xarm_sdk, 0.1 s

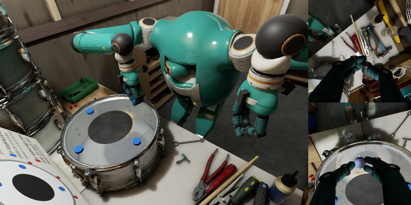R 375 -68 939, -1 0 -100, 15 99 0, 20, tips 0 -19 146, 12 19 146, -12 16 146. L 370 349 1029, 1 1 -100, 61 80 1, 0, tips 0 -1 139, 12 7 141, -12 0 145. Base. Camera 718 385 1378, -55 -54 -64, -65 75 -7
right.set_servo_cartesian([375.0, -68.5, 938.9, 179.8, -0.4, 171.6])
right.set_gripper_position(133)
right.move_thumb(0.0, -19.3, 145.5)
right.move_index(11.5, 18.7, 145.8)
right.move_middle(-11.5, 16.4, 145.8)
left.set_servo_cartesian([370.2, 349.2, 1028.6, 179.3, 0.3, 142.7])
left.set_gripper_position(0)
left.move_thumb(0.0, -0.7, 139.3)
left.move_index(11.5, 7.3, 140.7)
left.move_middle(-11.5, 0.5, 145.4)
base.move(0.0, 0.0, 0.0)

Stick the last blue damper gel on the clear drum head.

right.set_servo_cartesian([373.7, -68.0, 929.9, 179.8, -0.4, 171.6])
right.set_gripper_position(32)
right.move_thumb(0.0, -13.9, 143.4)
right.move_index(11.5, 15.1, 144.8)
right.move_middle(-11.5, 12.0, 144.3)
left.move_thumb(0.0, 6.9, 142.3)
left.move_index(11.5, -5.8, 147.3)
left.move_middle(-11.5, -6.8, 148.3)
base.move(-0.1, -0.1, 0.0)
